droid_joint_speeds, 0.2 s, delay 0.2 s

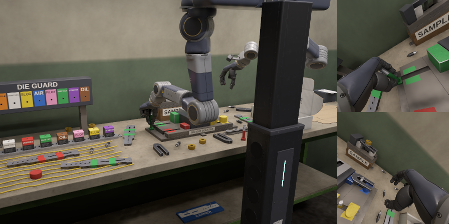R joints 80 62 -109 126 19 -65 58, 431 -220 218, 15 0 -99, 99 0 15, 53, tips 15 13 124, 24 80 125, 7 81 125, -10 40 66, -21 39 60. L joints 41 -4 -38 95 -5 -49 8, 482 204 55, 11 -4 -99, -98 -15 -10, 0, tips 15 -38 124, 24 -56 126, 6 -49 124, -10 -43 56, -22 -42 50. Torso joints 747. Base. Camera -849 816 518, 85 -45 -27, -47 -88 1

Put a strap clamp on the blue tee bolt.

[0.00, 0.00, 0.00, 0.00, 0.00, 0.00, 0.00, 0.45, 0.000, 0.000, 0.000, 0.000, 0.000, 0.000, 0.000, 0.000, 0.000, 0.000, 0.000, 0.000, 0.000, 0.000, 0.000, -0.06, 0.00, -0.07, 0.00, -0.11, -0.01, 0.17, 1.00, 0.000, 0.000, 0.000, 0.000, 0.000, 0.000, 0.000, 0.000, 0.000, 0.000, 0.000, 0.000, 0.000, 0.000, 0.000, 0.000, 0.000, 0.000, 0.00]
